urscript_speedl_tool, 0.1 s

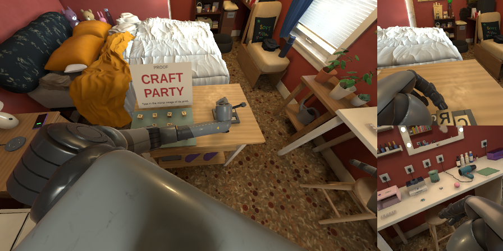R 534 369 70, 39 65 65, 83 6 -55, 96, tips 17 -13 122, 29 106 123, 6 107 125, -18 107 121. L 243 597 504, 51 84 20, 28 6 -96, 12, tips 17 -27 124, 25 -66 125, 6 -45 63, -14 -43 56. Base. Head 27 58. Camera 1449, 0 84 54, 100 0 0

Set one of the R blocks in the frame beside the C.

speedl(in_tool([0.000, 0.000, 0.000, 0.00, 0.00, 0.00]), a=5) # right
rq_move(0) # right
set_thumb([0.000, 0.000, 0.000]) # right
set_index([0.000, 0.000, 0.000]) # right
set_middle([0.000, 0.000, 0.000]) # right
set_ring([0.000, 0.000, 0.000]) # right
speedl(in_tool([-0.005, 0.003, 0.025, -0.06, 0.03, -0.01]), a=5) # left
rq_move(255) # left
set_thumb([0.000, 0.000, 0.000]) # left
set_index([0.000, 0.000, 0.000]) # left
set_middle([0.000, 0.000, 0.000]) # left
set_ring([0.000, 0.000, 0.000]) # left
set_base([0.000, 0.000, 0.00])
set_head([0.00, 0.00])
